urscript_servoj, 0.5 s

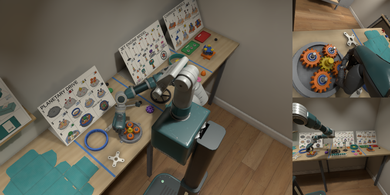R joints 51 39 -81 93 97 -62 -77, 400 -31 27, 0 2 -100, -48 88 2, 0, tips 18 36 103, 19 59 104, 6 44 74, -10 40 66, -22 39 60. Torso joints 828. Base. Camera -150 525 1351, 34 -51 -79, -83 -56 0
servoj([0.8943, 0.6733, -1.4172, 1.6228, 1.6914, -1.0898, -1.3455])
rq_move(254)
set_thumb([0.018, 0.036, 0.103])
set_index([0.019, 0.059, 0.104])
set_middle([0.006, 0.044, 0.074])
set_ring([-0.010, 0.040, 0.066])
set_little([-0.022, 0.039, 0.060])
set_torso([0.828])
set_base([0.000, 0.000, 0.0000])

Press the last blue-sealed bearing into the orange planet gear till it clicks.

servoj([0.8741, 0.6567, -1.4283, 1.5842, 1.6800, -1.0770, -1.3698])
rq_move(255)
set_thumb([0.018, 0.041, 0.103])
set_index([0.019, 0.054, 0.105])
set_middle([0.006, 0.044, 0.069])
set_ring([-0.010, 0.040, 0.061])
set_little([-0.020, 0.039, 0.056])
set_torso([0.826])
